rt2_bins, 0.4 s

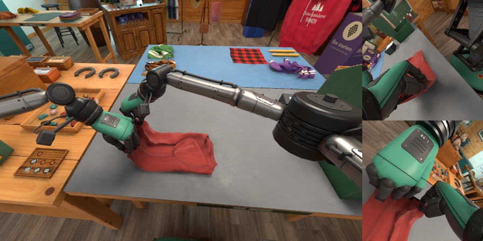R 482 205 105, 5 2 -100, 7 100 2, 0, tips 11 38 124, 17 51 125, 3 51 125, -13 47 121, -28 49 109. L 371 204 103, 0 -1 -100, 0 100 -1, 0, tips 14 -40 125, 22 -54 126, 4 -54 126, -13 -47 122, -28 -49 109. Base. Head 6 40. Camera 134 9 505, 68 7 -73, 10 -100 -1

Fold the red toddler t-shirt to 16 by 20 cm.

0 132 81 143 136 127 130 255 128 128 128 128 128 128 128 128 128 128 128 128 128 128 128 131 82 144 137 129 126 255 128 128 128 128 128 128 128 128 128 128 128 128 128 128 128 128 128 128 128 128
